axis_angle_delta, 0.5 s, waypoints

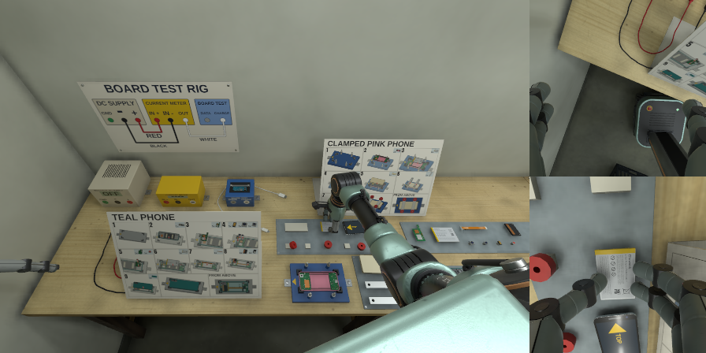R 481 -410 28, 0 0 -100, 94 -34 0, 24, tips 0 -19 146, 12 23 147, -12 20 147. L 466 408 309, 18 0 -98, 0 -100 0, 126, tips 0 75 145, 12 -74 147, -12 -74 147. Base. Head -20 49. Camera 126 -26 833, 61 -22 -76, -34 -94 0

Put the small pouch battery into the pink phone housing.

right position: -0.1 0.1 2.0; rotation: 0.79 0.60 -0.09 0.2; gripper: 0.8; thumb: 0.0 0.7 -0.3; index: 0.0 -0.5 -0.2; middle: 0.0 -0.6 -0.2
left position: 0.1 0.0 0.0; rotation: -0.85 0.52 0.12 0.1
base: 0.0 0.0 0.0
head: 0.1 0.1
